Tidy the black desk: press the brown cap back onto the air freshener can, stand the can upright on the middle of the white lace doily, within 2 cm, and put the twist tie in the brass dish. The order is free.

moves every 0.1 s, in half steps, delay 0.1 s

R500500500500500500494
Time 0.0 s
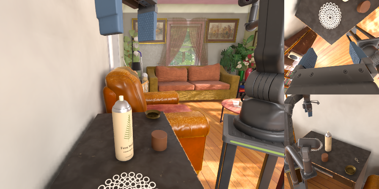C516 R495492314500600500553500585094

R503508508
R508522519
R514544537
R520566556
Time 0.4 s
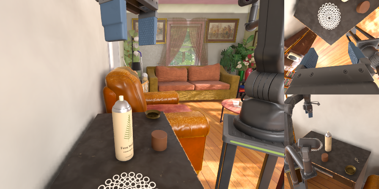C516 R497498319500600500553500585088

R524580568
R526586571
R528588571
R528588573
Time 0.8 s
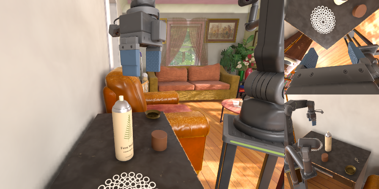C516 R503516334500600500553500585088

R526590571
R526592570
R526592568
R526592568
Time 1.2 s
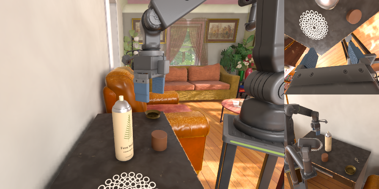C516 R507533347500600499553500585088

R526592568
R526594566
R523596564
R523596564
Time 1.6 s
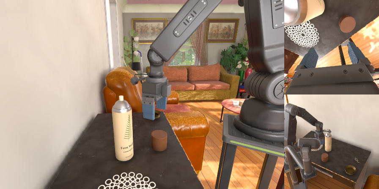C516 R513553361500600499553500585088

R523594562
R523592560
R518578550
R512556537
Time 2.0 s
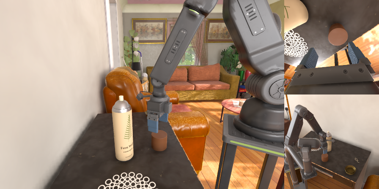C516 R517572373500600499553500585088

R506530521
R503512510
hold
hold
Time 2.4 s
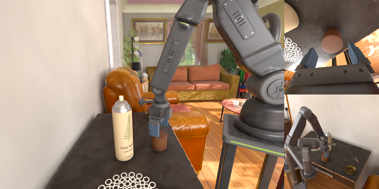C516 R518576376500600500553500585088

R500502500
R500512500
R500524500
R500540500
R500552502
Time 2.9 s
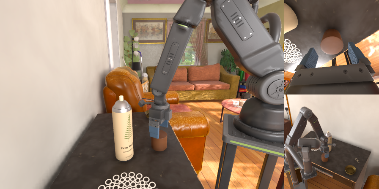C516 R518579376500600500553500585088

R500558502
R500556500500500500470
R500548500
R500534500
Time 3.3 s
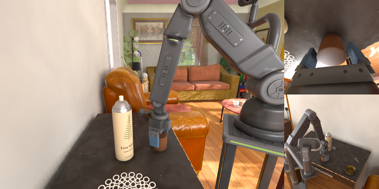C516 R518591376500600500553500585088

R500518500
hold
hold
hold
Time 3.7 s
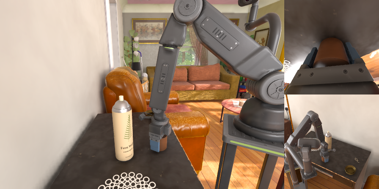C516 R518595376500600500553500585067

hold
R500500500500500500497
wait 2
R500480500
R500456500500500500496
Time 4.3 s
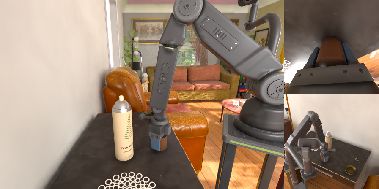C516 R518593376500600500553500585058

R500426500500500500490
R500404500
R500414500
R502456500500500500503
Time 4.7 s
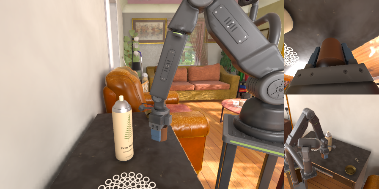C516 R518576376500600500553500585055

R502490500
hold
R500498500500500500497
R498488498500500500497
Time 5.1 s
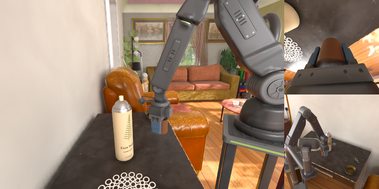C516 R518575376500600500553500585058

R496472498
R490446497
R483422494500500500508
R479408492500500500497
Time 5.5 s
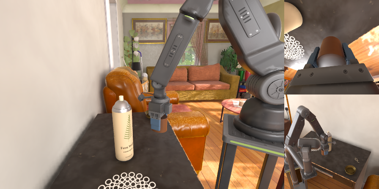C516 R517567375500600500553500585058

R477402491
R469402489
R462404486500500500508
R452410481
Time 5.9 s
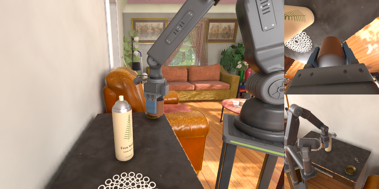C516 R510544373500600500553500585057

R441418478500500500508
R429432474
R420446471
R414462470500500500508
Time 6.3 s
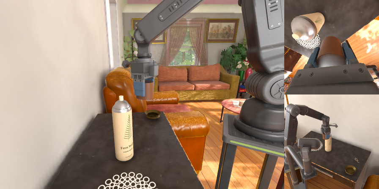C516 R498530368500600500553500585057

R414476470
R433496475
R458512485
R481514492
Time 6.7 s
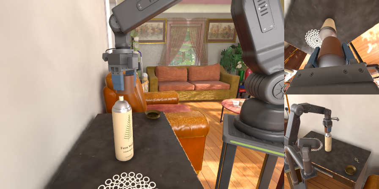C516 R482527362500600500553500585057

hold
hold
R500500502500500500508
R500500502500500500508
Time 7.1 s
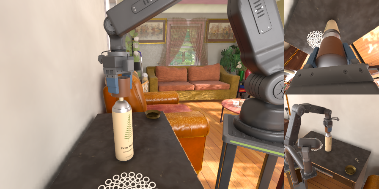C516 R481528362500600500553500585063

R500500500500500500508
R500500500500500500508
R500500500500500500508
R500500500500500500508
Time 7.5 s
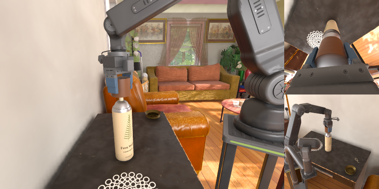C516 R481528362500600500553500585067

hold
R500500500500500500508
R500510500
R500522500
R502532500
R500538500500500500508
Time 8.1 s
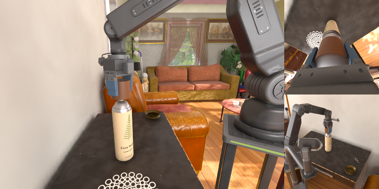C516 R481532362500600500553500585068

R500534500
R500524500
R500516500
R500512500500500500515
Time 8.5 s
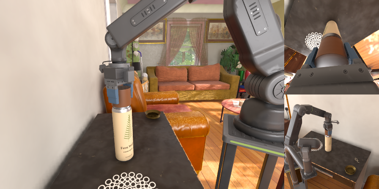C516 R481537362500600500553500585068

R500508500
hold
hold
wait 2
R500510500
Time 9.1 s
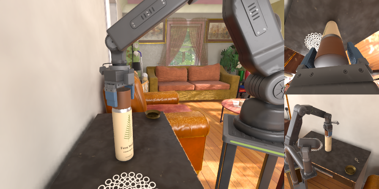C516 R481539362500600500553500585083

R500520500
R502528500
R502528500
R502530500
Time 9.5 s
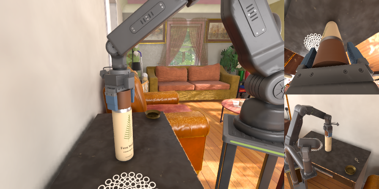C516 R482543362499600500553500585083

R502534500
R504544500
R506552499
R506552499
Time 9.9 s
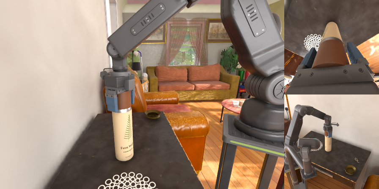C516 R481543362498600501553501585083

hold
hold
R504534500
R502518500
R500502500500500498500
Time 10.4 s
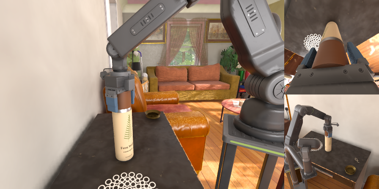C516 R482543362500600500553500585083

R500488500500500498483
R498486500500500500500
hold
R500498500
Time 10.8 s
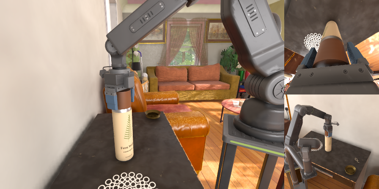C516 R481541362500600500553500585078

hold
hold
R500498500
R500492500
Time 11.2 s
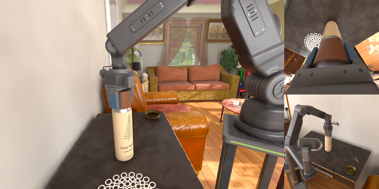C516 R481541362500600500553500585068

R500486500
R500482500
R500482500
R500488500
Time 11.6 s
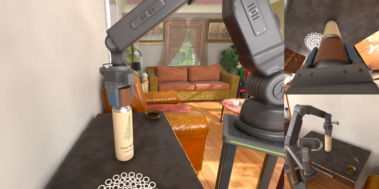C516 R481538362500600500553500585068

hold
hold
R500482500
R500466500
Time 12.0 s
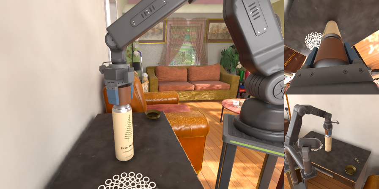C516 R482536362500600500553500585068

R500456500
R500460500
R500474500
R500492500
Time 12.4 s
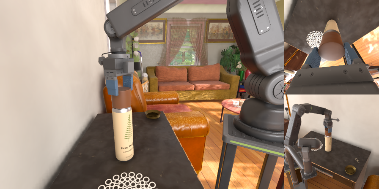C516 R481529362500600500553500585068

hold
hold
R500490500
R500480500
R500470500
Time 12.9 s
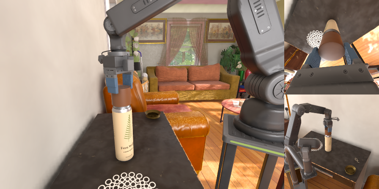C516 R481526362500600500553500585068

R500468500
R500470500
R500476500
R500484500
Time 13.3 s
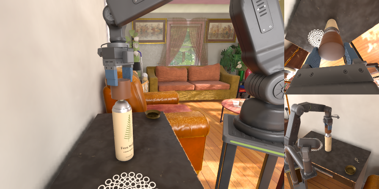C516 R481521362500600500553500585068

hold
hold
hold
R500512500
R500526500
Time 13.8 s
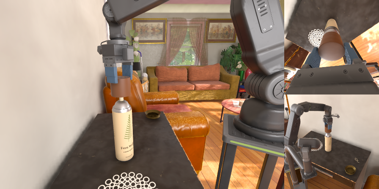C516 R482521362500600500553500585068

R500536500
R500536500
R500530500
R500520500
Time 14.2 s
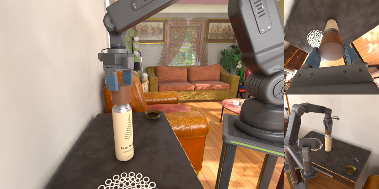C516 R482527362500600500553500585068

R500514500
R500512500500500500515
hold
R500502500
